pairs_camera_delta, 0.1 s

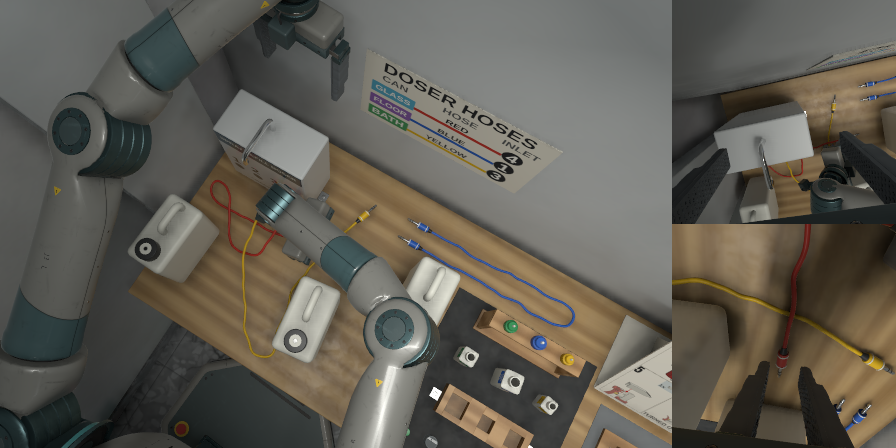R 2 71 1143, 42 40 81, 42 -88 22, 34. L -54 -255 822, 0 24 97, 82 56 -14, 128. Camera 2000, 0 -24 -97

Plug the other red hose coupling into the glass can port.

R: position x=+0 y=+1 z=+4 rotation rx=-0.1 ry=+0.1 rz=+0.5 | L: position x=+0 y=+0 z=+0 rotation rx=+0.1 ry=+0.0 rz=+0.0
